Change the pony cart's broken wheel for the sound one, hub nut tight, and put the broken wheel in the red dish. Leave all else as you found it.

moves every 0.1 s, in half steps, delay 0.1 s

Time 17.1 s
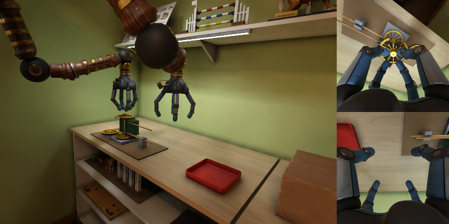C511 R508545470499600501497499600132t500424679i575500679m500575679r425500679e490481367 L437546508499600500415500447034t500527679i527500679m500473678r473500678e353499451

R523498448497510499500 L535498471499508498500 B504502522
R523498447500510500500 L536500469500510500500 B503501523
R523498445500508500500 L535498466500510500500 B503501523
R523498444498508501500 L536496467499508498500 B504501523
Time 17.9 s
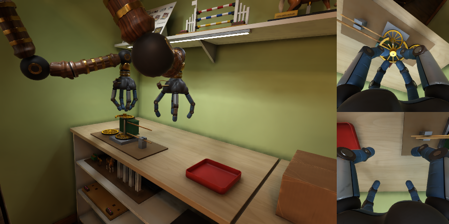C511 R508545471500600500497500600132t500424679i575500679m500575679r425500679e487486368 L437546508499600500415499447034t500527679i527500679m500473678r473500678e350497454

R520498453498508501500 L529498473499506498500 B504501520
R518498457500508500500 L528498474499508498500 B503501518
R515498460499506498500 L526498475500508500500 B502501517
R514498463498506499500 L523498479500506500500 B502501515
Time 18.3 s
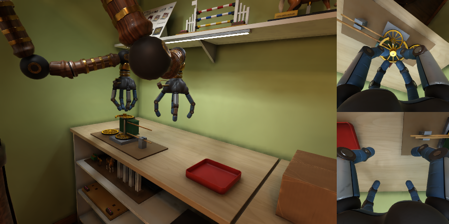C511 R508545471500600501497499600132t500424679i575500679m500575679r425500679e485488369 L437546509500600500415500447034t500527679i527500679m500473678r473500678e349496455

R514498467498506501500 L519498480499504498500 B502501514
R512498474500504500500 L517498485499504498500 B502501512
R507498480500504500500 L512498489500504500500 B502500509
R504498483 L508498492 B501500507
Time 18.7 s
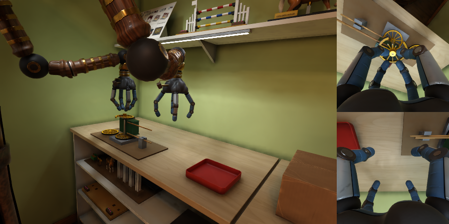C511 R508545471500600500496500600132t500424679i575500679m500575679r425500679e484489370 L437546509500600500416500446034t500527679i527500679m500473678r473500678e348495456

R503498487 L506500492500502500500 B501500505
hold
L497498497
hold
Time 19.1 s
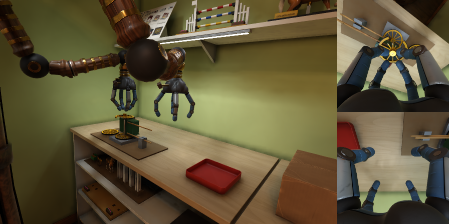C511 R508545471500600500496500600132t500424679i575500679m500575679r425500679e483489371 L437546509500600500416500446034t500527679i527500679m500473678r473500678e349495456

R498498498
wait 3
L498514498
L498530500
L498534500
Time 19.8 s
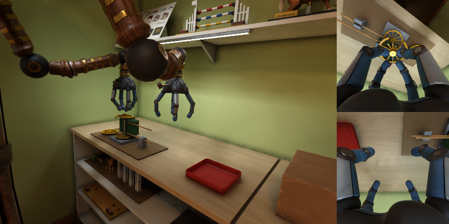C511 R508545471500600500496500600132t500424679i575500679m500575679r425500679e484489371 L437548509500600500416500446034t500527679i527500679m500473678r473500678e348495456

L498528500t500497500i497500500m500502501r502500501
L498520498t500492500i492500500m500507501r507500501
L498512498t500493500i494500500m500506500r506500500
Lt500494497i490500495m500509495r509500495
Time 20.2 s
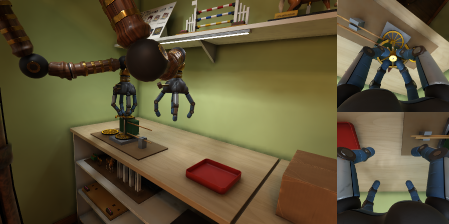C511 R508545471500600500496500600132t500424679i575500679m500575679r425500679e483489371 L437554509499600500416499446030t500524679i525500679m500475679r475500679e348495456

Lt500498500i498500500m500503500r503500500
Lt500496501i496500501m500504501r499500501
Lt500496498i494500497m500506497r507500497
L498500498500494500500t500489493i483500489m500517489r518500489
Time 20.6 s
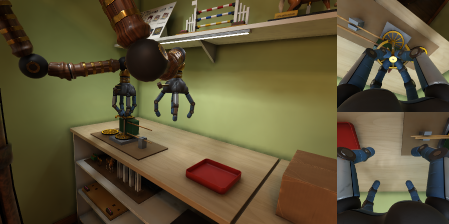C511 R508545471500600500496500600132t500424679i575500679m500575679r425500679e483489371 L437555509500600500416500446019t500519679i519500679m500480679r479500679e348495456

L498500500500460500500t500487491i481500487m500519487r520500488
L498496500500422500500
L496496499500408500500t500487492i481498488m498520488r519501489
L497496497502406500500t500485490i478498485m497523485r522503486
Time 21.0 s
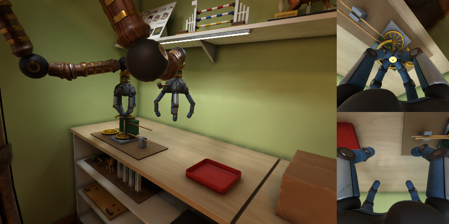C511 R508545471500600500496500600132t500424679i575500679m500575679r425500679e484489371 L437555509499600500436499423016t500518677i517502677m502483677r482498677e349495455

L498496498502404500500t500483489i475498483m497525483r524503484
L498496498500404500500t500482489i474499483m498526482r525502484
L498498498500406500500i475499484m499526482
L498498498502406500500
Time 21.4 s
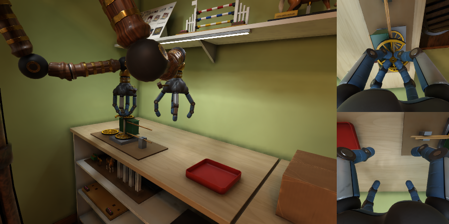C511 R508545471500600500496500600132t500424679i575500679m500575679r425500679e483489371 L437555509499600500503500400015t500517677i516500677m500483677r482500677e350495452

L496496499502406500500
L496496499500406500500
L498496498500406500500
L498498500502404500500
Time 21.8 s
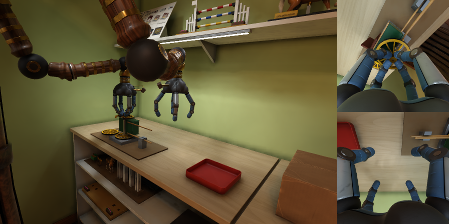C511 R508545471500600500496500600132t500424679i575500679m500575679r425500679e484489371 L437555509499600499569500428015t500517677i516500677m500483677r482500677e352495450

L498498500502404500500
L498496498500406500500
L497496497500406500500
L498498498502410500500t500486491i481500488m500520487r519500488
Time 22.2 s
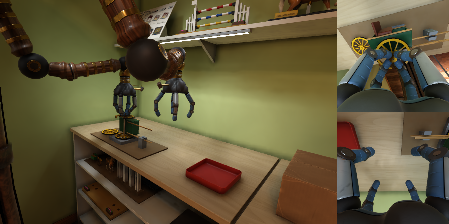C511 R508545471500600500496500600132t500424679i575500679m500575679r425500679e483489371 L437555509500600499600500492015t500517677i517500677m500483677r482500677e353495448

L498498498502434500500t500495497i493500496m500507496r507500496
L498496498500462500500t500501500i501500500m500499500r499500500
L498496498500484500500t500501500i501500500
Lt500502500i501500500m500499500r498500500
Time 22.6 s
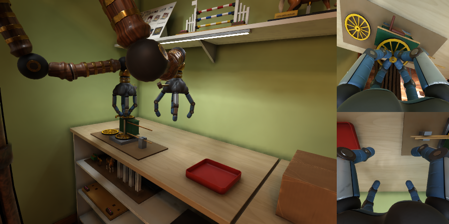C511 R508545471500600500496500600132t500424679i575500679m500575679r425500679e483489371 L437555509500600500591500542017t500519677i518500677m500482677r481500677e354495447

Lt500502499i502500499m500498499
Lt500504499i504500499m500496499r496500499
Lt500503500r497500500
hold
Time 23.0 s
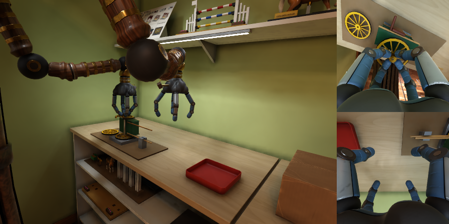C511 R508545471500600500496500600132t500424679i575500679m500575679r425500679e483489371 L437555509500600500590500544023t500521677i520500677m500479677r479500677e354495447

L496500499500506500500t500502501i503500501m500497501r497500501
L496500499500542500500t500503501i503500502m500497502r497500501
L498498498500580500500t500503501i504500502m500497502r497500501
L498498498500594500500t500502501r498500501
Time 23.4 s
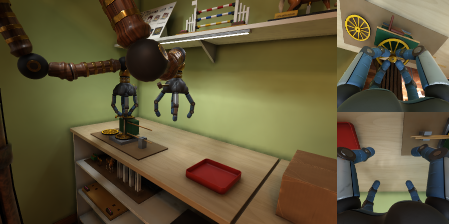C511 R508545471500600500496500600132t500424679i575500679m500575679r425500679e483489371 L437555509500600500595500531030t500525678i524500677m500476677r475500678e354495447

L496498499500596500500t500501501m500498501
L496498499500598500500
L498498498500598498500
L498498498498598498500
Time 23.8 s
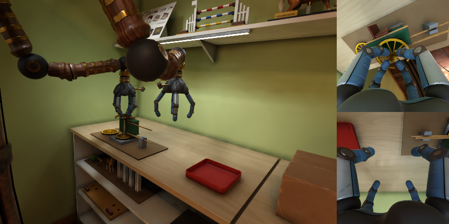C511 R508545471500600500496500600132t500424679i575500679m500575679r425500679e483489371 L437555509499600500591501459034t500527679i527500678m500473679r473500678e352495449

L498498498500598500500
L498500500500596500500
L498500498500596500500
L498498498500598500500
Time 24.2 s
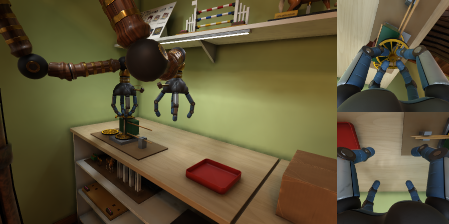C511 R508545471500600500496500600132t500424679i575500679m500575679r425500679e483489371 L437555509500600500538500407034t500527679i527500678m500473679r473500678e351495451

L496498499500598500500
L496498499498598500500
L498498498498596500500
L498498500500596500500
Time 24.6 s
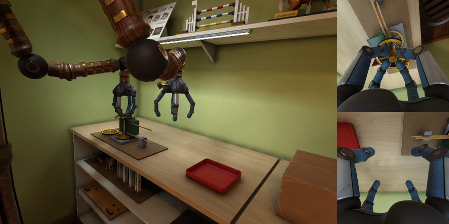C511 R508545471500600500496500600132t500424679i575500679m500575679r425500679e484489371 L437555509499600500464500407034t500527679i527500678m500473679r473500678e349495453

L498498500500598498500
L498498498500598498500
L498498498500598500500
L498498498500596500500
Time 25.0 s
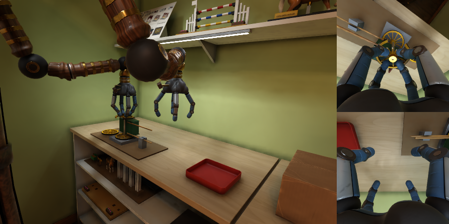C511 R508545471500600500496500600132t500424679i575500679m500575679r425500679e484489371 L437555509500600500410500456034t500527679i527500678m500473679r473500678e348495455

L496498499500596500500
L496498499500598500500e493494522
L498498498500598500500
L498500498500596500500
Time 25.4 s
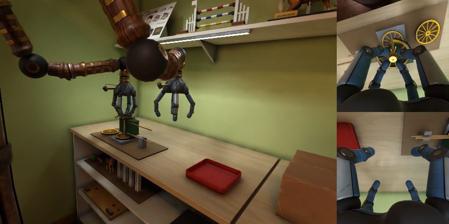C511 R508545471500600500496500600132t500424679i575500679m500575679r425500679e483489371 L437555509500600500405500530034t500527679i527500678m500473679r473500678e346495458

L498500498500596500500
L498498498500598500500
L498496498500598500500
L496498499500598498500
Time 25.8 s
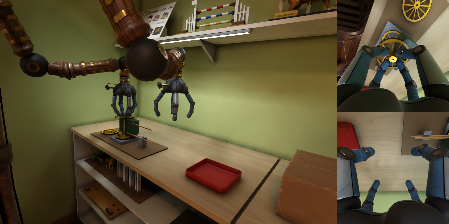C511 R508545471500600500496500600132t500424679i575500679m500575679r425500679e483489371 L437555509499600500451500587034t500527679i527500678m500473679r473500678e344494461

L496498499498598498500
L498498498498586500500t500495500i496500500m500505500r504500500
L498498500500560500500t500489500i490500500m500511500r510500500
L498498498500544500500t500498499i498500499m500503499r502500499
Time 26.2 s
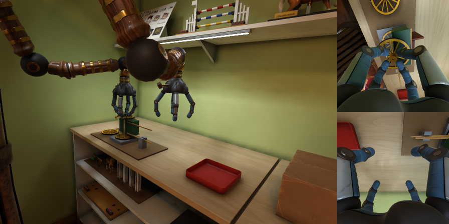C511 R508545471500600500496500600132t500424679i575500679m500575679r425500679e483489371 L437555509499600500520501598033t500526679i526500679m500473679r474500679e343493465

L497498497500538500500t500495497i492500496m500509496r509500496
L498498498500530498500t500499500i497500500m500504500r503500500
Lt500502501i498500502m500503501r502500502
L496498499500502500500t500501500i501500500m500500499r499500500
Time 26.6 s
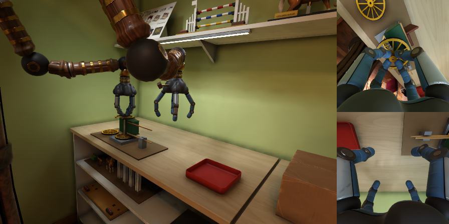C511 R508545471500600500496500600132t500424679i575500679m500575679r425500679e483489371 L437555509500600500548500588019t500520678i520500677m500481678r481500677e342492467

Lt500496497i495500496m500506495r506500496
Lt500491495i489500492m500512492r512500492
Lt500494497i493500496m500508496r508500495
Lt500496498
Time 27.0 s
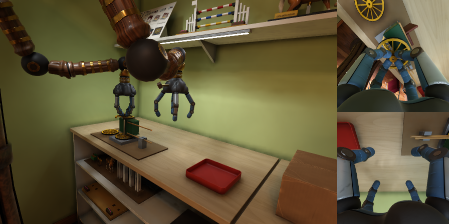C511 R508545471500600500496500600132t500424679i575500679m500575679r425500679e483489371 L437555509499600500549501587017t500520677i518500677m500483677r481500677e342492467

Lt500496498
hold
Lm500508496r508500496
Lt500495497i493499496
hold
L498496498500496500500t500494497m499509495r509500495
L496496499500462500500i492500496
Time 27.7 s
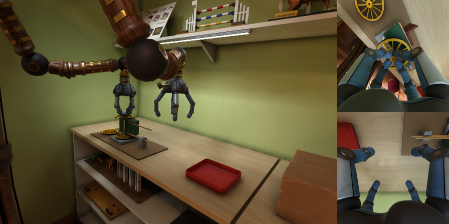C511 R508545471500600500496500600132t500424679i575500679m500575679r425500679e483489371 L437555509500600500549501587017t500520677i518500676m500483677r481500677e342492467

L496496499502424500500
L498498498502406500500t500493496i490500495m500511494r511499494
L498498498500402500500t500492496
L498496498500402500500
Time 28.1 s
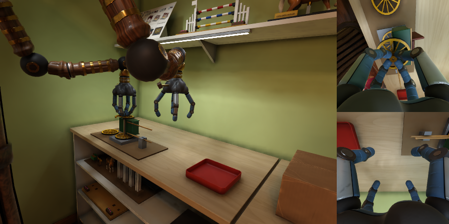C511 R508545471500600500496500600132t500424679i575500679m500575679r425500679e483489371 L437555509500600500503500600017t500519677i518500676m500483677r481500677e343493464

L498496498500402500500
L498498498500402500500
L498498500502402500500
L498496498502402500500
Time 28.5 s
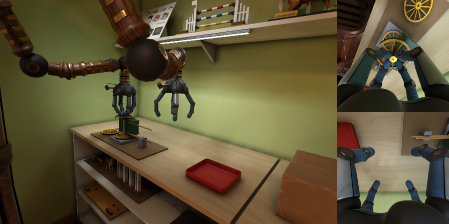C511 R508545471500600500496500600132t500424679i575500679m500575679r425500679e483489371 L437555509500600499434500575016t500519677i518500676m500483677r482500677e345494460

L496496499500402500500
L496498499500402500500
L498498498500402500500
L498498498500402500500
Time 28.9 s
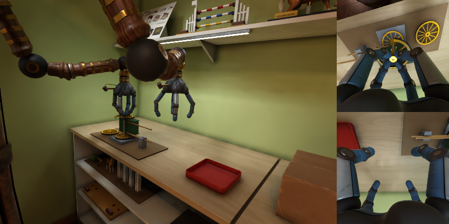C511 R508545471500600500496500600132t500424679i575500679m500575679r425500679e483489371 L437555509500600500400500508016t500519677i518500676m500483677r482500677e346495457

L498496498500402500500
L498496498500402500500
L498496498500402500500
L498498498500402500500
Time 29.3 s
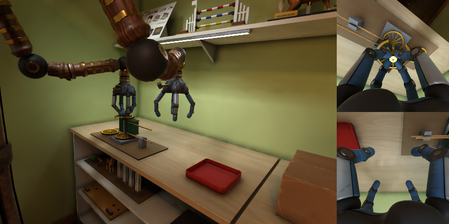C511 R508545471500600500496500600132t500424679i575500679m500575679r425500679e483489371 L437555509500600500422500438016t500519677i518500676m500483677r482500677e348495455

L498498498500402500500
L496496499500402500500
L496496499500402500500
L498498498500402500500
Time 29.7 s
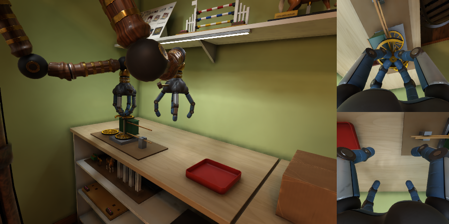C511 R508545471500600500496500600132t500424679i575500679m500575679r425500679e483489371 L437555509500600500486500401016t500519677i518500676m500483677r482500677e350495452

L498498498500402500500
L498496498502402500500
L498496498502400500500
L498498498500400500500
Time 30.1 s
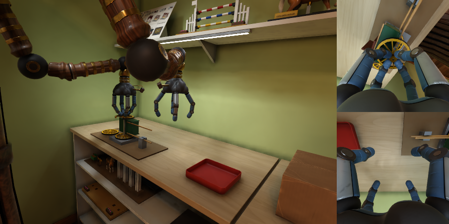C511 R508545471500600500496500600132t500424679i575500679m500575679r425500679e483489371 L437555509500600500558500419016t500519677i518500676m500483677r482500677e351495450

L496498499500402500500i491499495m500512493
L496496499500402500500
L498496498500402500500
L498496498500402500500
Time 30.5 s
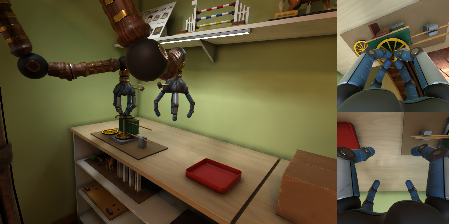C511 R508545471500600500496500600132t500424679i575500679m500575679r425500679e483489371 L437555509500600500598500482016t500519677i518500676m500483677r482500677e352496448

L498498498500418500500t500496498i495500498m500506497r505500498
L498498498500448500500t500499500i499500500m500500501r501500500
L498496498502474502500t500501500i501500500m500499500r499500500
Lt500502500i502500500m500499500r498500500
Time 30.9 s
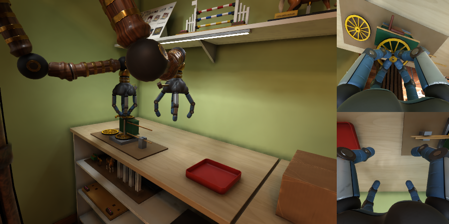C511 R508545471500600500496500600132t500424679i575500679m500575679r425500679e483489371 L437555509500600499592500540018t500519677i518500677m500482677r481500677e354495447

L498498498500498500500t500502499i502500499m500498499r498500499
Lt500503499i503500499m500497499r497500499
Li503500500
Lt500503501i503500501m500495501r497500501
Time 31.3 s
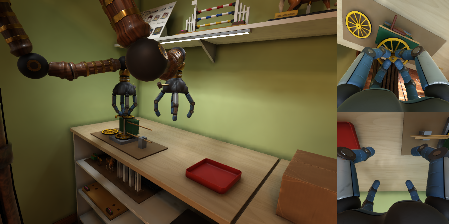C511 R508545471500600500496500600132t500424679i575500679m500575679r425500679e483489371 L437555509500600500590500544022t500522677i521500676m500480677r479500677e354495447

L498498498500524500500t500503502i504500502m500495502r496500502
L498498498500564500500i504500502m500495502
L498498498500590498500t500502501r497500501
L496500499500596498500i502500501
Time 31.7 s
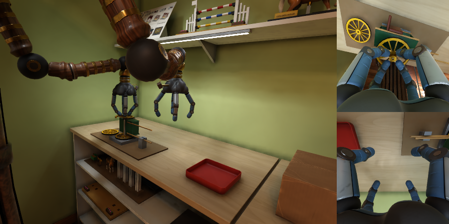C511 R508545471500600500496500600132t500424679i575500679m500575679r425500679e483489371 L437555509499600500597501522031t500526678i525500678m500475678r475500678e354495447

L496500499500596500500
L498498498500598500500
L498498498500598500500i501500500
L498498498500598500500
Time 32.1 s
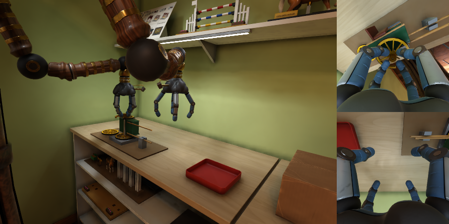C511 R508545471500600500496500600132t500424679i575500679m500575679r425500679e483489371 L437555509500600500587500450034t500527679i526500679m500473679r473500679e352495449

L498498498498598500500
L496498501498596500500
L496498501500596498500
L498498498500598498500
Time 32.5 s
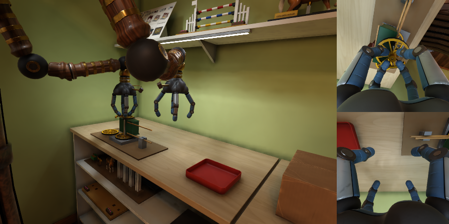C511 R508545471500600500496500600132t500424679i575500679m500575679r425500679e483489371 L437555509499600500529500404034t500527679i527500679m500473679r473500679e351495451

L498498498500598500500
L498498498500596500500
L498498498500596500500
L498498500500598500500
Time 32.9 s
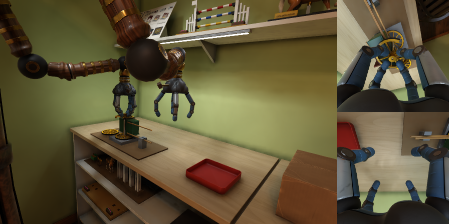C511 R508545471500600500496500600132t500424679i575500679m500575679r425500679e483489371 L437555509500600500456500410034t500527679i527500679m500473679r473500679e349495453

L498498500500598500500
L498498498500598500500e495496522
L496498499500596500500
L496500499500596500500
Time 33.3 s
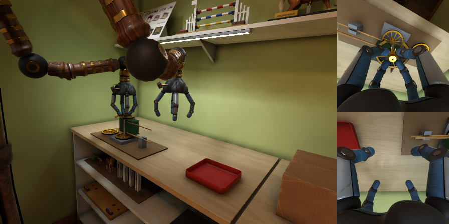C511 R508545471500600500496500600132t500424679i575500679m500575679r425500679e483489371 L437555509500600500406500465034t500527679i527500679m500473679r473500679e348495456

L498500498498598500500
L498498498498598500500
L498498498500596500500
L498498498500596498500
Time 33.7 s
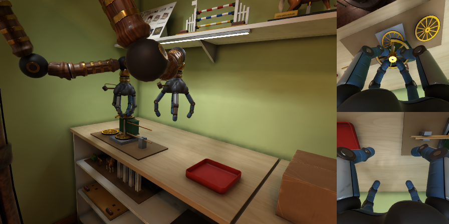C511 R508545471500600500496500600132t500424679i575500679m500575679r425500679e483489371 L437555509499600500408500539034t500527679i527500679m500473679r473500679e346494459

L496498499500598498500
L496498499500598500500
L498498498500598500500
L498498500500598500500
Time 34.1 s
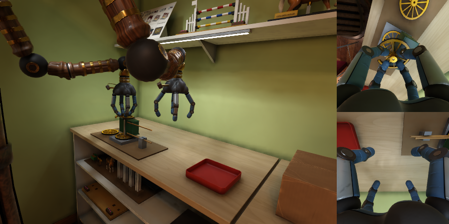C511 R508545471500600500496500600132t500424679i575500679m500575679r425500679e483489371 L437555509500600500459500591034t500527679i527500679m500473679r473500679e344494462

L498498498500594500500t500498500i498500500m500502500r502500500
L498498498500574498500t500492500i493500500m500507500r507500500
L498498498500550498500t500491500i491500500m500508500r508500500
L498498498500540500500t500497499i495500498m500505498r505500498
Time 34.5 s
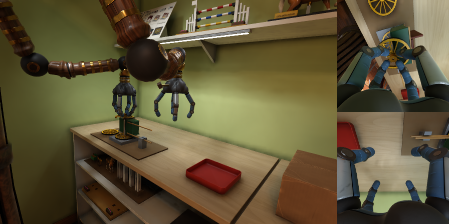C511 R508545471500600500496500600132t500424679i575500679m500575679r425500679e483489371 L437555509500600500526500597030t500524679i526500679m500475679r475500679e342493465

L498498498500536500500t500499500i499500500m500501500r501500500
L496498499500522500500i496500500m500504500
Lt500495498i495500498m500504498r505500498
L498500498t500492496i489500495m500510495r511500495
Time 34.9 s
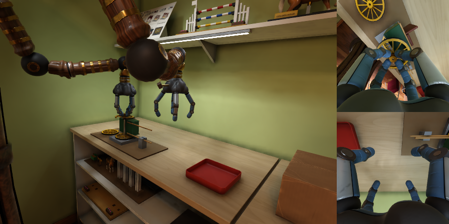C511 R508545471500600500496500600132t500424679i575500679m500575679r425500679e483489371 L437555509499600500549500587021t500520679i520500679m500480679r479500679e342493467

L498500498t500492495i491500494m500509494r511500494
Lt500493496r510500495
Li492500496
L498496498500482500500m499508496
L498496498500442500500
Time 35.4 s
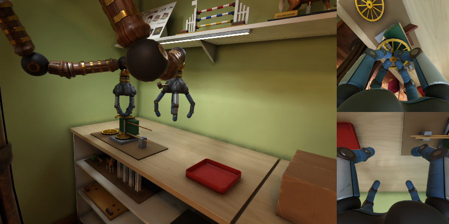C511 R508545471500600500496500600132t500424679i575500679m500575679r425500679e483489371 L437555509499600500549500587017t500519678i518500677m501482677r481500678e342493467

L498498498500412500500t500493496i491500495m499509495r510501495
L498498498500402500500t500492496i490500494m499511494r512501494
L498496498502402500500t500490495i488500493m499513493r514501493
L496496499502402500500m500513493
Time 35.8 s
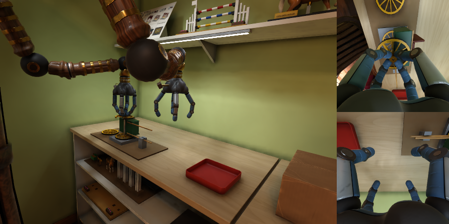C511 R508545471500600500496500600132t500424679i575500679m500575679r425500679e483489371 L437555509500600499494501600017t500519678i517500677m500482677r481500678e344493463

L498498498500402500500r514501492
L498498498500402500500
L498498498500402500500
L496496501500402500500
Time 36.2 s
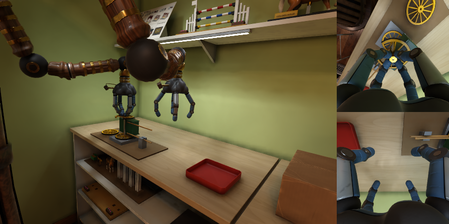C511 R508545471500600500496500600132t500424679i575500679m500575679r425500679e483489371 L437555509500600500427500568016t500518678i517500677m500482677r481500678e345494460

L496496499500402500500
L498498498500402500500
L498498498500400502500
L498498498500400500500
